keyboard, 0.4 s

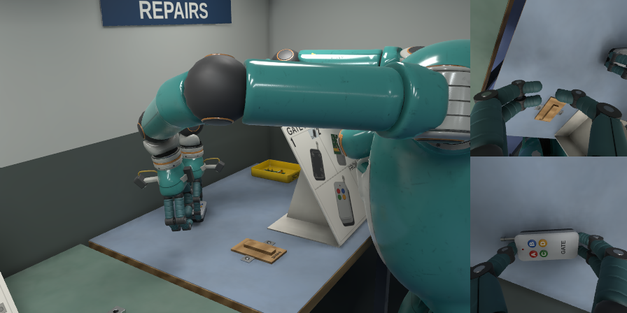R -119 464 1102, 2 100 -1, -6 -1 -100, 89, tips 0 -56 145, 12 51 146, -12 51 146. L -118 404 883, 17 97 18, 13 -20 97, 18, tips 0 18 129, 12 -17 130, -12 -17 131. Base. Camera 486, -1 28 96, 100 3 0

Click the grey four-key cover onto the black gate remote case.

R> r9 s1 x15
